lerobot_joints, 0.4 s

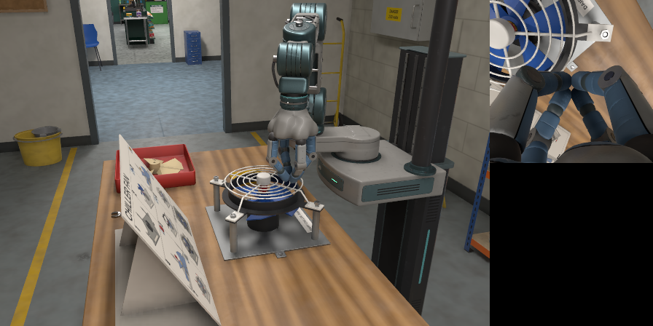R joints 11 -74 12 96 0 72 -30, 394 301 192, 0 0 -100, -4 100 0, 6, tips 0 -12 157, 13 0 158, 0 13 158, -13 0 158. Torso joints 597. Base. Camera 723 1159 597, -23 -90 -38, -97 25 -1
{"j1.pos": 11.2, "j2.pos": -73.9, "j3.pos": 12.1, "j4.pos": 95.8, "j5.pos": -0.2, "j6.pos": 72.0, "j7.pos": -29.5, "grip.pos": 4, "thumb_x.pos": 0.0, "thumb_y.pos": -12.3, "thumb_z.pos": 157.5, "index_x.pos": 12.8, "index_y.pos": 0.0, "index_z.pos": 157.6, "middle_x.pos": 0.0, "middle_y.pos": 12.6, "middle_z.pos": 157.6, "ring_x.pos": -12.7, "ring_y.pos": 0.0, "ring_z.pos": 157.5, "t1.pos": 597.3, "forward.pos": 0.0, "left.pos": 0.0, "turn_left.pos": 0.0}

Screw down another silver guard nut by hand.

{"j1.pos": 11.9, "j2.pos": -81.0, "j3.pos": 9.2, "j4.pos": 101.4, "j5.pos": 0.0, "j6.pos": 69.2, "j7.pos": -77.5, "grip.pos": 3, "thumb_x.pos": 0.0, "thumb_y.pos": -12.1, "thumb_z.pos": 156.6, "index_x.pos": 12.4, "index_y.pos": 0.0, "index_z.pos": 156.9, "middle_x.pos": 0.0, "middle_y.pos": 11.3, "middle_z.pos": 157.5, "ring_x.pos": -11.4, "ring_y.pos": 0.0, "ring_z.pos": 157.1, "t1.pos": 597.3, "forward.pos": 0.0, "left.pos": 0.0, "turn_left.pos": 0.0}
